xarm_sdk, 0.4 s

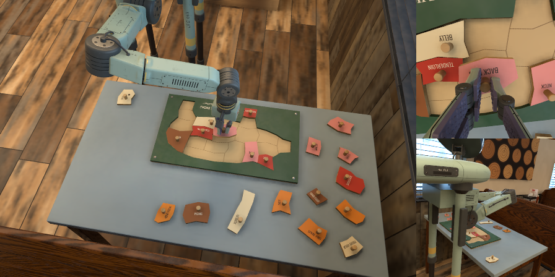R 549 348 79, 0 0 -100, 15 99 0, 12. Base. Camera 1187 388 1069, -51 -8 -86, -16 99 0
arm.set_servo_cartesian([548.9, 347.7, 78.6, 180.0, 0.3, 171.1])
arm.set_gripper_position(85)
base.move(0.0, 0.0, 0.0)

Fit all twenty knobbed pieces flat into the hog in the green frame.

arm.set_servo_cartesian([548.1, 347.8, 52.3, 180.1, -0.2, 170.6])
arm.set_gripper_position(55)
base.move(-0.1, 0.0, 0.0)
